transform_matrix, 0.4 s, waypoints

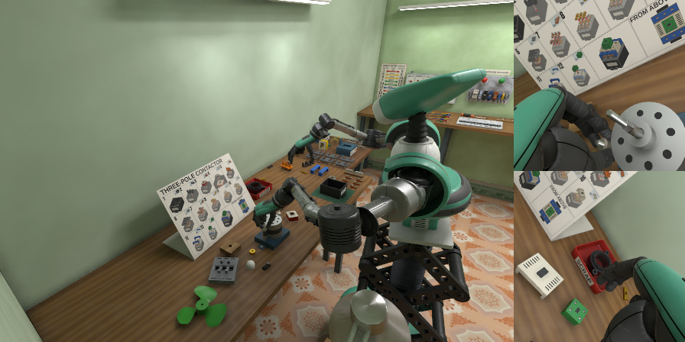R 493 -170 1008, 1 0 -100, 94 34 0, 88, tips 15 -5 125, 24 98 125, 7 98 126, -10 40 66, -21 39 59. L 506 231 900, 4 1 -100, -99 -15 -4, 7, tips 15 -35 125, 24 -57 126, 6 -57 126, -10 -43 58, -21 -41 52. Base. Camera 112 1028 1578, 42 -79 -44, -89 -45 -4
right matrix: -0.341 0.940 0.006 0.493 0.940 0.341 -0.003 -0.170 -0.005 0.005 -1.000 1.008; gripper: 0.088; thumb: 0.015 -0.005 0.125; index: 0.024 0.098 0.125; middle: 0.007 0.098 0.126; ring: -0.010 0.040 0.066; little: -0.021 0.039 0.059
left matrix: 0.149 -0.988 0.037 0.506 -0.989 -0.149 0.013 0.231 -0.007 -0.039 -0.999 0.900; gripper: 0.007; thumb: 0.015 -0.035 0.125; index: 0.024 -0.057 0.126; middle: 0.006 -0.057 0.126; ring: -0.010 -0.043 0.058; little: -0.021 -0.041 0.052
base: 0.000 0.000 0.000

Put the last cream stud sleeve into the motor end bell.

right matrix: -0.341 0.940 0.006 0.493 0.940 0.341 -0.003 -0.170 -0.005 0.004 -1.000 1.008; little: -0.021 0.040 0.059
left matrix: 0.149 -0.988 0.037 0.506 -0.989 -0.149 0.013 0.231 -0.007 -0.038 -0.999 0.899; gripper: 0.018; thumb: 0.015 -0.029 0.125; index: 0.024 -0.065 0.126; middle: 0.006 -0.065 0.126; ring: -0.010 -0.042 0.059; little: -0.021 -0.041 0.053
